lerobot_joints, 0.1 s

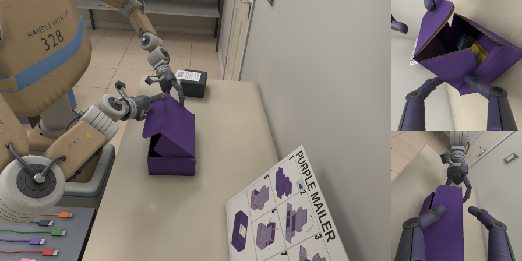R joints 46 39 -86 122 -9 -28 96, 335 13 185, 37 81 -45, 74 4 67, 44, tips 0 -31 146, 0 30 147. L joints 42 50 -87 101 0 4 62, 398 108 110, 42 -81 -41, -38 25 -89, 38, tips 0 23 145, 0 -32 147. Torso joints 584. Base. Camera 460 -692 702, 1 75 -66, 100 4 6
{"right_j1.pos": 45.9, "right_j2.pos": 39.0, "right_j3.pos": -85.6, "right_j4.pos": 122.2, "right_j5.pos": -8.8, "right_j6.pos": -28.3, "right_j7.pos": 95.8, "right_grip.pos": 35, "right_thumb_x.pos": 0.0, "right_thumb_y.pos": -30.6, "right_thumb_z.pos": 145.7, "right_index_x.pos": 0.0, "right_index_y.pos": 30.5, "right_index_z.pos": 146.9, "left_j1.pos": 41.7, "left_j2.pos": 50.4, "left_j3.pos": -87.0, "left_j4.pos": 100.5, "left_j5.pos": -0.3, "left_j6.pos": 4.3, "left_j7.pos": 61.8, "left_grip.pos": 30, "left_thumb_x.pos": 0.0, "left_thumb_y.pos": 23.2, "left_thumb_z.pos": 144.6, "left_index_x.pos": 0.0, "left_index_y.pos": -31.7, "left_index_z.pos": 146.7, "t1.pos": 584.3, "forward.pos": 0.0, "left.pos": 0.0, "turn_left.pos": 0.0}

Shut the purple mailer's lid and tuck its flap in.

{"right_j1.pos": 44.8, "right_j2.pos": 37.8, "right_j3.pos": -85.7, "right_j4.pos": 117.8, "right_j5.pos": -8.0, "right_j6.pos": -26.1, "right_j7.pos": 94.2, "right_grip.pos": 36, "right_thumb_x.pos": 0.0, "right_thumb_y.pos": -30.6, "right_thumb_z.pos": 145.9, "right_index_x.pos": 0.0, "right_index_y.pos": 30.2, "right_index_z.pos": 147.0, "left_j1.pos": 41.5, "left_j2.pos": 50.0, "left_j3.pos": -87.1, "left_j4.pos": 100.1, "left_j5.pos": -0.3, "left_j6.pos": 4.5, "left_j7.pos": 61.8, "left_grip.pos": 34, "left_thumb_x.pos": 0.0, "left_thumb_y.pos": 29.4, "left_thumb_z.pos": 146.4, "left_index_x.pos": 0.0, "left_index_y.pos": -29.4, "left_index_z.pos": 146.4, "t1.pos": 584.2, "forward.pos": 0.0, "left.pos": -0.1, "turn_left.pos": 0.0}
